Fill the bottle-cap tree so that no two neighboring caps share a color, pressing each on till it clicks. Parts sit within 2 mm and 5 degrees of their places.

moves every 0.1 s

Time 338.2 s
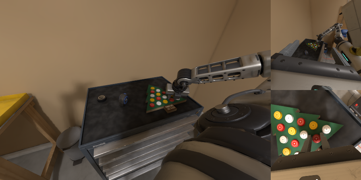C534 R557595362508590543598500481029e602513298 L431485269578518560555525421110e384540205 E458534

hold
hold
hold
R500508500
R500512499
R501515499
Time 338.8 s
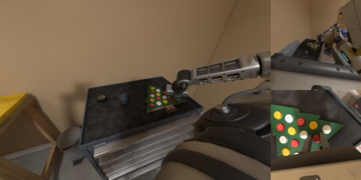C534 R557596363509589545598500481029e602513299 L431485269578518560555525421110e384540205 E458534

R501516500
R501509499
R501500499
R501498499
hold
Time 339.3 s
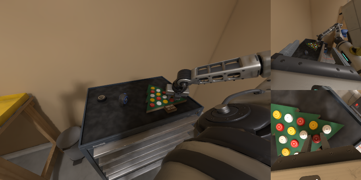C534 R557596362508590543598500481029e602513298 L431485269578518560555525421110e383540205 E458534

hold
hold
R500498500500500500510
R500498500500500500508
hold
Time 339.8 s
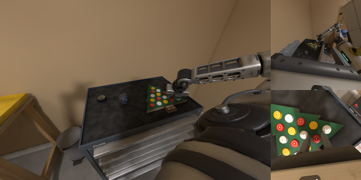C534 R558595362509590543598500481037e602513298 L431485269578518560555525421110e384540205 E458534

hold
R499499500
R499492500
R500483500
R499472499500499500500
R494464497500498500500
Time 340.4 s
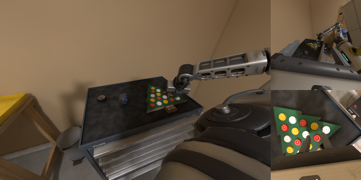C534 R557588362508590543598500481037e603510295 L431485269578518560555525421110e383540205 E458534

R484462493499495500500
R473467487498491500500
R463477483498488500500
R457487480497486500500
R455493479497486500500e495517524
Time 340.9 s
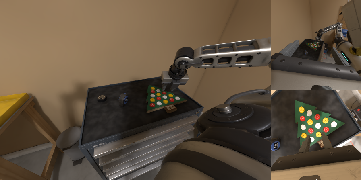C534 R542573355501591541600499499037e602511296 L431485269578518560555525421110e383540205 E458534

R455496479497486501500
R461498482498488501500
R470499486498490500500
R480498491499493500500
R489497495499496500500
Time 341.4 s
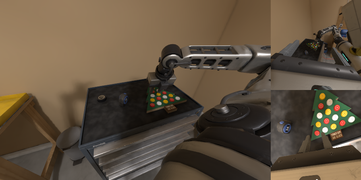C534 R524572346493593537598500519037e598521309 L431484269578518560555525421110e384540205 E458534

R495498498
hold
R500500500
hold
hold
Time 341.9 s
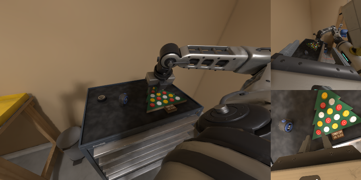C534 R523571346493593537598500520037e597522310 L431484269578518560555525421110e383540205 E458534

hold
hold
hold
hold
hold
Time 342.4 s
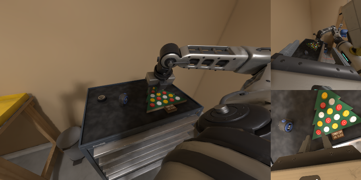C534 R523571346493593537598500520037e597522310 L431484269578518560555525421110e383540205 E458534

hold
hold
hold
hold
hold
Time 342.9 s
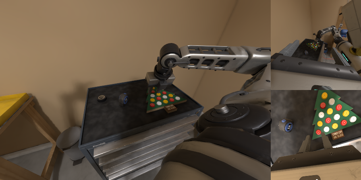C534 R523571346493593537598500520037e597522310 L431485269578518560555525421110e383540205 E458534

done
